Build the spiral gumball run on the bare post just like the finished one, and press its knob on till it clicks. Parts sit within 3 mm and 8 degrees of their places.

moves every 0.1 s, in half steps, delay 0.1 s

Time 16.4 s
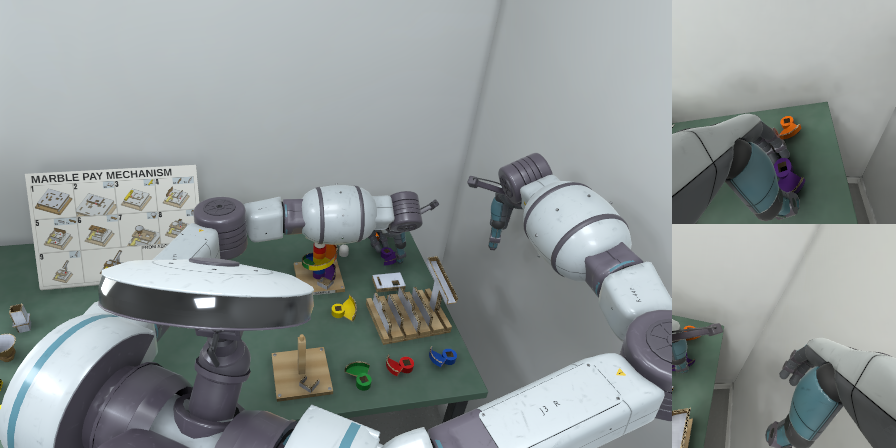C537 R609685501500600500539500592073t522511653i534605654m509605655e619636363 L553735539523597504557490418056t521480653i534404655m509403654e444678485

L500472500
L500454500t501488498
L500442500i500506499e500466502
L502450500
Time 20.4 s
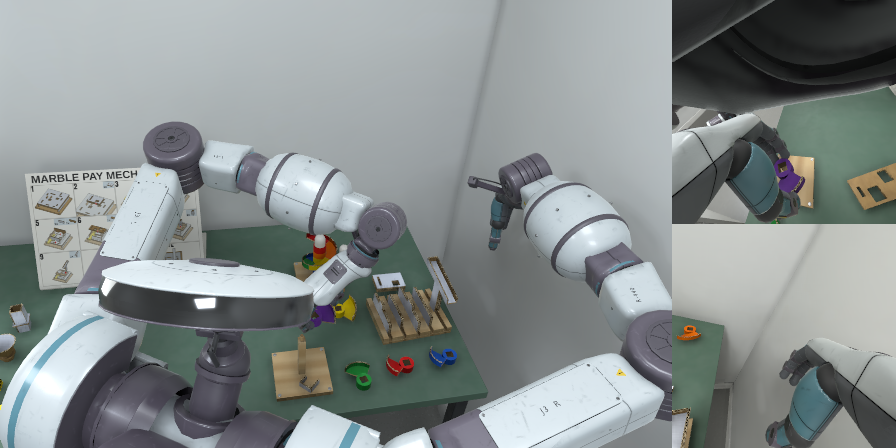C537 R609685501500600500539500592073t522511653i534605654m509605655e619636364 L501699443496597523580489559055t523480653i534405655m509405655e426633484

L477500465498554500500e514462484
L482500472498538502500e511484493
L490500485500520502500
hold
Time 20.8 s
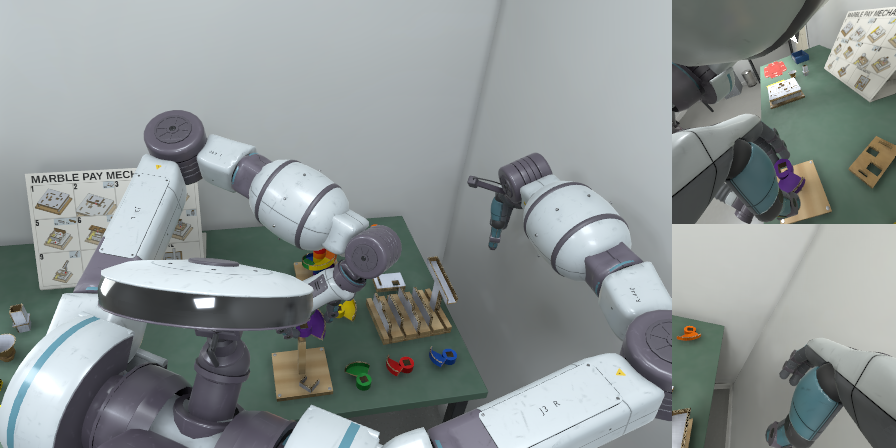C537 R608685501500600500539500592073t522511653i534605654m509605655e619636363 L496699436504597523595490528055t523480653i534405655m509405654e428625481

hold
L500500500498500500500
hold
hold
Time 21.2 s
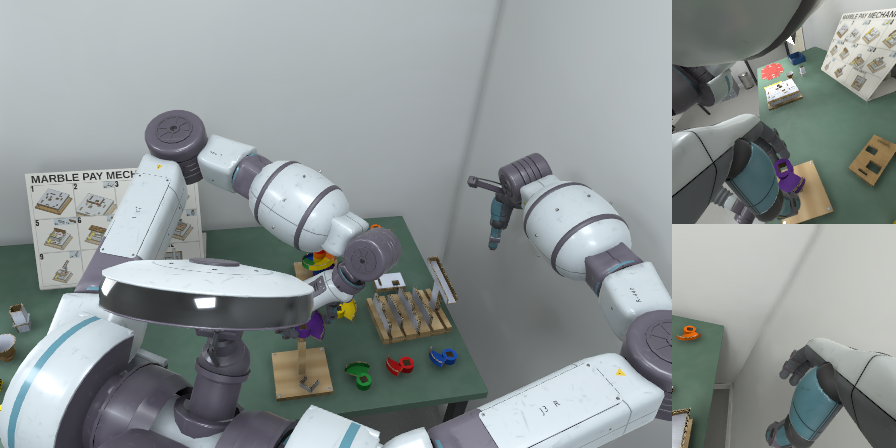C537 R609685501500600500539500592073t522511653i534605654m509605655e619636363 L496699435504597522596490526055t523480653i534405655m509405654e429625481

L500512502500502502500
L498522502500504504500
L498530502e507514505
L500530502500502500500e506494497
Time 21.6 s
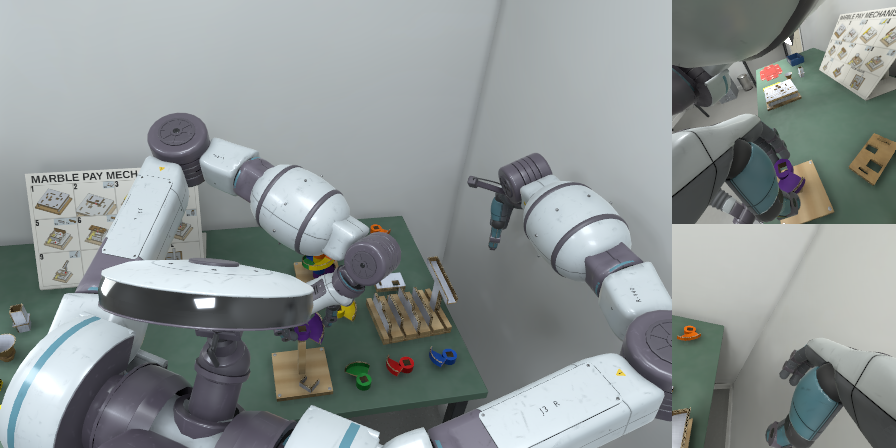C537 R609685501500600500539500592073t522511653i534605654m509605655e619636363 L496702436503597522597492525055t523480653i534405655m509405654e430626482

L500528500e507482491
L500526498e507480491
L500538498500504500500e512502499
L500550500500506500500t499488499e515518504
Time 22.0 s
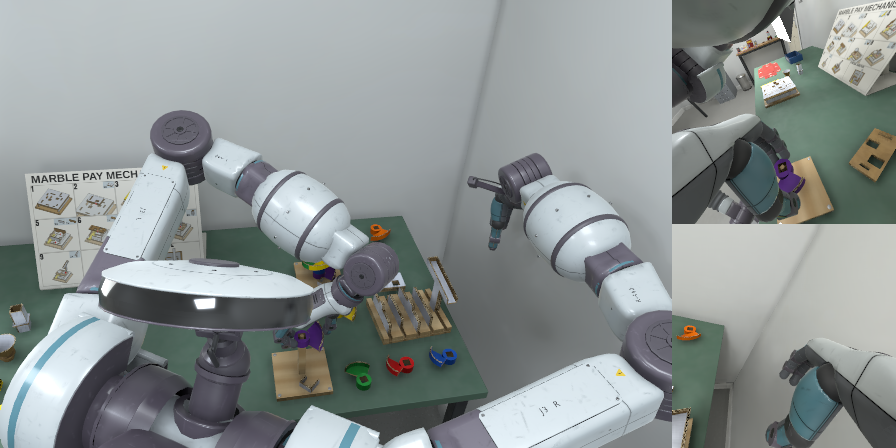C537 R609685501500600500539500592073t522511653i534605654m509605655e619636363 L496708436503597522597492524055t523480653i534405655m509405654e431625481

L500566500e519540510
L500572500e518546512
L500574500e517542510
L500572500e519542508
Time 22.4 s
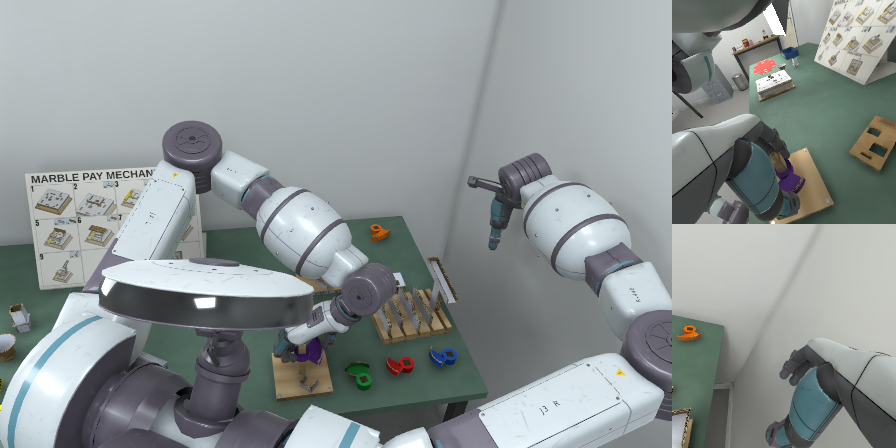C537 R609685502500600500539500592073t522511653i534605654m509605655e619636363 L496721436503597522597492522055t522480653i534405655m509405654e434631482

L500560500e515534506
L500544500t499491499i499504499m500505499
L500524498500504500500t500497500i500501500m500502500
L500508498500506500500t500501500i500499500m500499500
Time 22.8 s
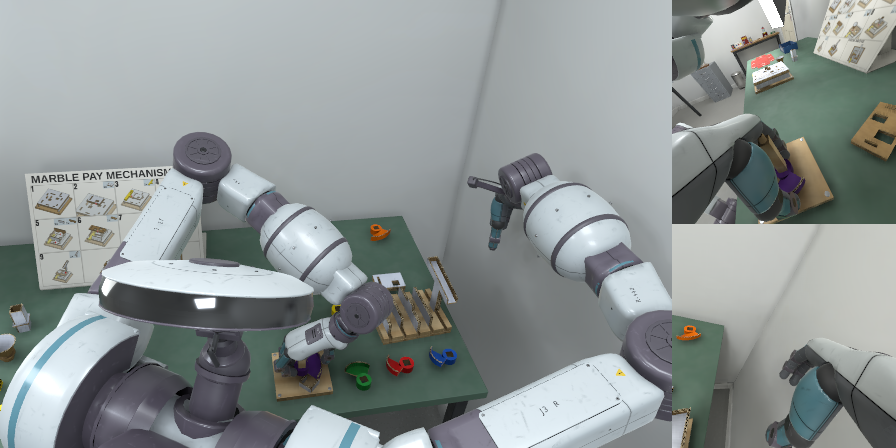C537 R609685501500600500539500592073t522511653i534605654m509605655e619636363 L496732436503597522597492522055t522480653i534405655m509405654e437638484

L500500498500506500500
Lt499501500i500499500m500499500
Li500499500m500499500
Lt499502500i500497500m500497500
Lt499506500i500492500m500492500
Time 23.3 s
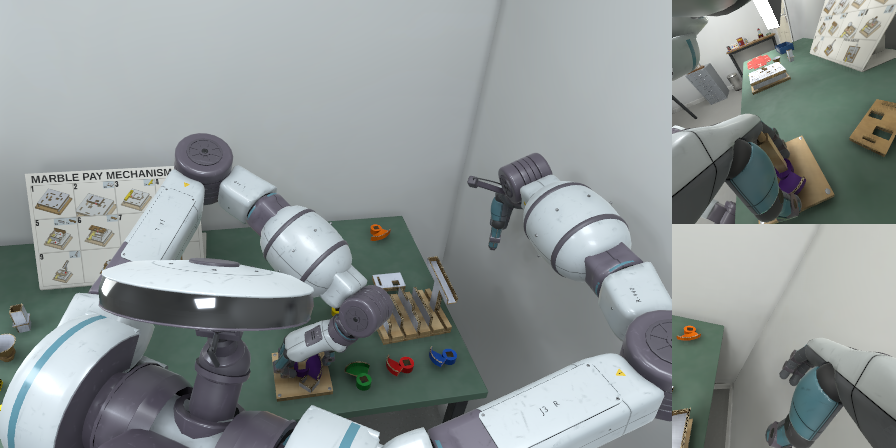C537 R609685501500600500539500592073t522511653i534605654m509605655e619636363 L496733435504597522598492519059t523483654i534403655m509403655e438638484

Lt499507500m500494500
Lt499503500i500496500
L500492502
L500472502
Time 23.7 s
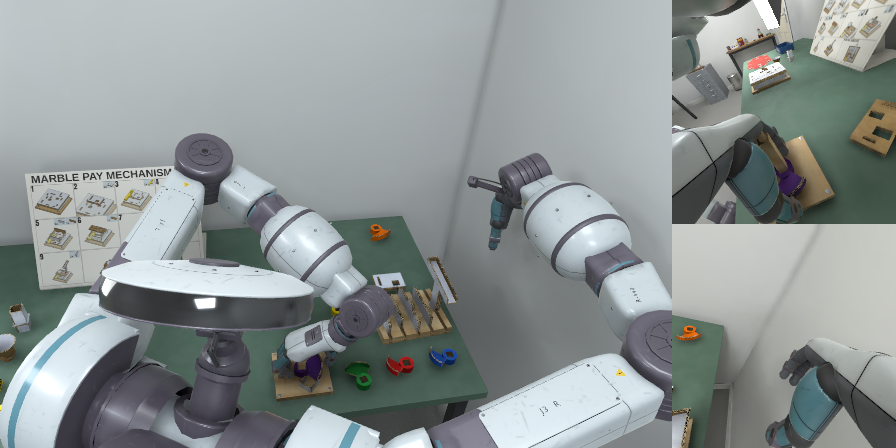C537 R609685501500600500539500592073t522511653i534605654m509605655e619636363 L496733435504597522598492519072t521489654i534396655m509397654e438638484

L500444500
L500410498e476442489
R495500493500504500500t500501500i500499500m500499500 L500388500e472428483
R485504476500516500500 L500376500500498500500e467424480
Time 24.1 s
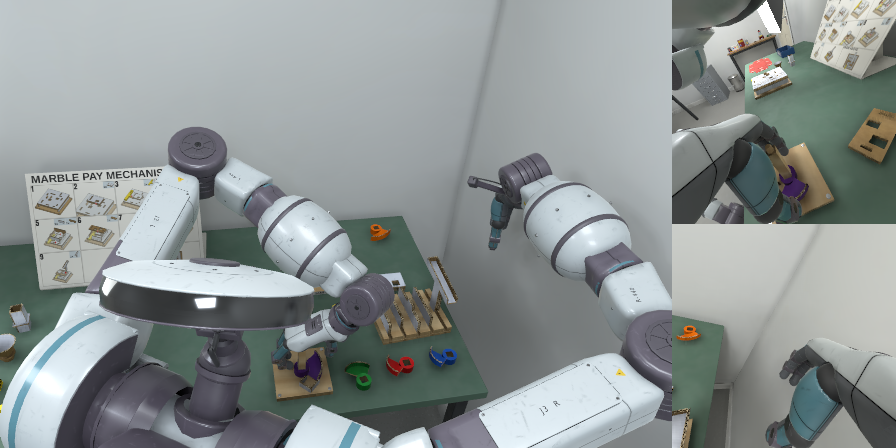C537 R609685502500600500539500592073t522511653i534605654m509605655e619636363 L496722436504597522598492519071t521488654i534396655m509397654e435632483

R470512451500532500500 L495384505498492500500e462438483
R452520423500550500500e512512468 L484406516498476500500e448454488
R437522403498562498500e512514470 L471434530496458500500e433474496
R432528392498570498500e508512481 L459464543494440501500e416494505
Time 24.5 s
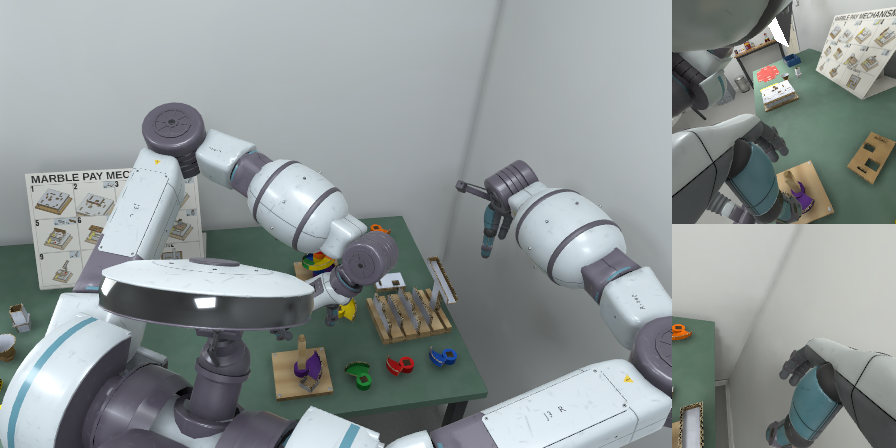C537 R603687493500600500557500582072t522512653i534604654m509604655e621635359 L495699437503598522596491525071t521488654i534396655m509396654e427619479

R430524390498572498500e504512498 L452480554494428501500e400502507
R429526388496574500500 L447490557494424501500e392510506
R429530388496572500500 L446490555494424499500e385514500
R432536392494570501500e489482526 L446490555494424499500e381520497
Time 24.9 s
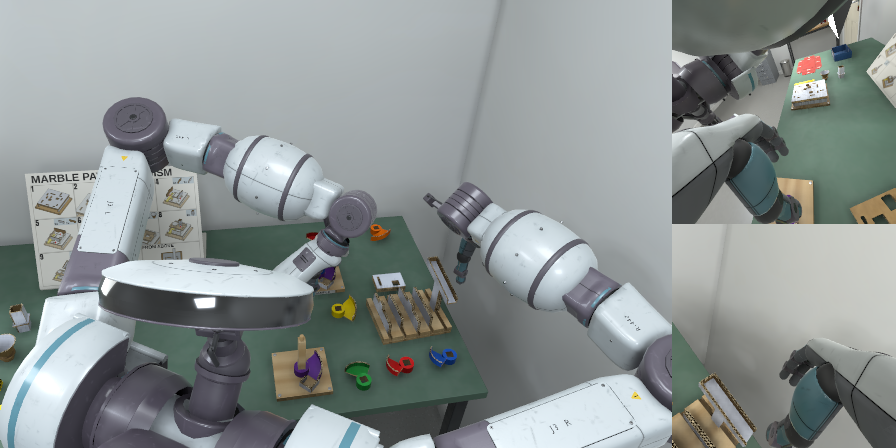C537 R589692471499600502589500546072t522512653i534604654m509604655e622639356 L485694446494598517575493566071t521488654i534396655m509396654e408619480

R439552401494564499500e490490530 L444490555496424497500e375546500
R452574423494552499500e494508533 L444490555496424497500e372552494
R467596446494536501500e498530532 L444492555496424497500e372568490
R482602470494520501500e500536528 L447490557497424494500e374562480
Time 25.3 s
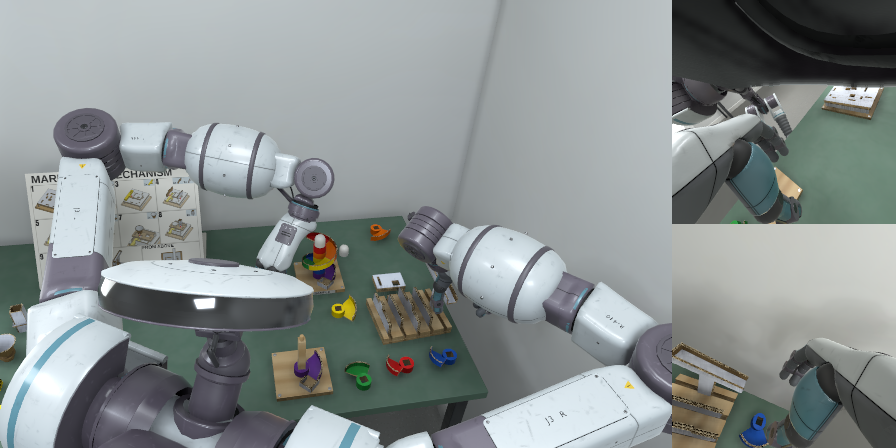C537 R577702451500600502600500503072t522512653i534604654m509604655e621638360 L474692456489599509530495595071t521488654i534396655m509396654e383626479

R492592483496510500500e497516523 L446490555497424494500e373568472
R495568491498504500500e494498519 L444490553499424494500e382558460
R496540497e495494511 L442490552499424494500e385542450
L442488552501426494500e388534442
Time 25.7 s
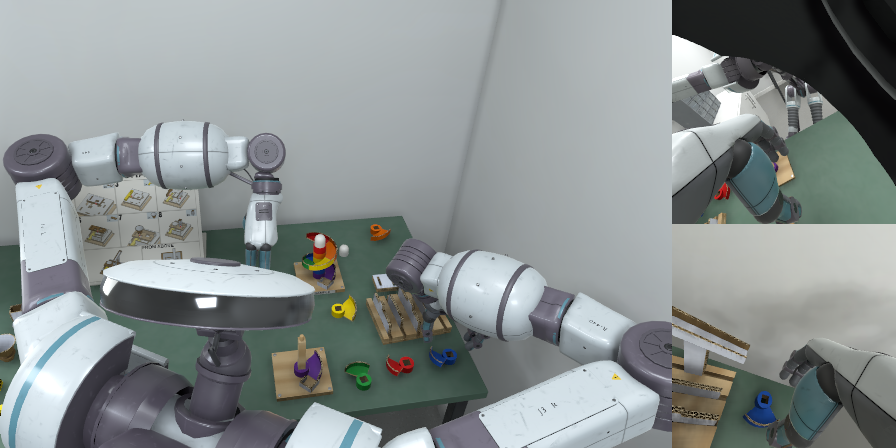C537 R575721447500600500600501493072t522512653i534604654m509604655e621642364 L463690468490599501476496597071t521488654i534396655m509396654e358639474

R500506498 L444488551501426494500e396546441
L444490551501424496500e401544436
L442492552503424496500e409534431
L442490552505424495500e414526426
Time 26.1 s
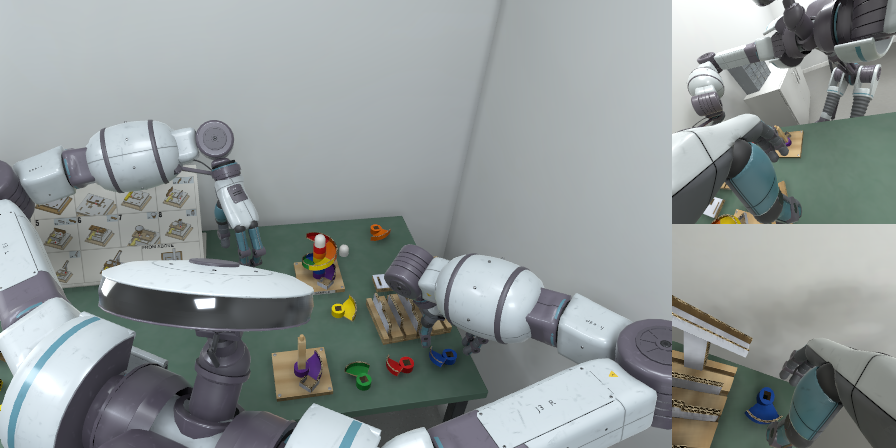C537 R574723446499600500600501494072t522512653i534604654m509604655e620642365 L452687478494600497430498571071t521488654i534396655m509396654e337647462

L446490549505428493500e423534429
L451490544505434495500e436536438
L458492537504442498500
L469494528504456498500
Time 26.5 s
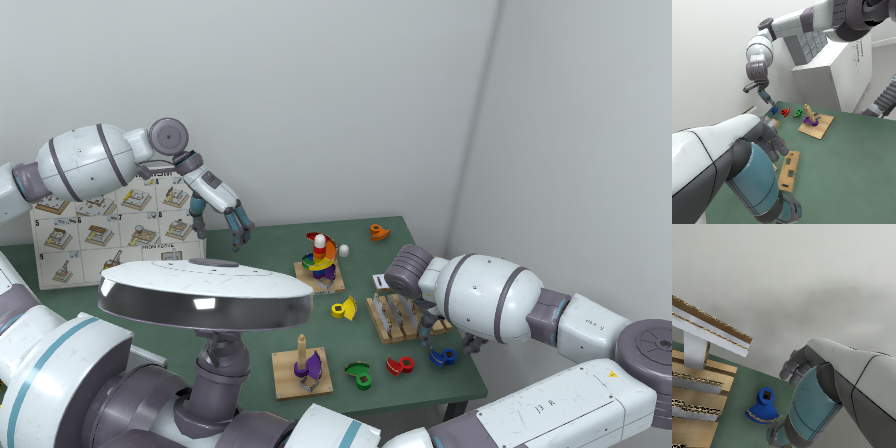C537 R574723446499600500600501494072t522512653i534604654m509604655e620642365 L441685488499600498404499528071t521488654i534396655m509396654e321654448

L480496519504472500500
L491498509502488500500
hold
L500500500500500500500
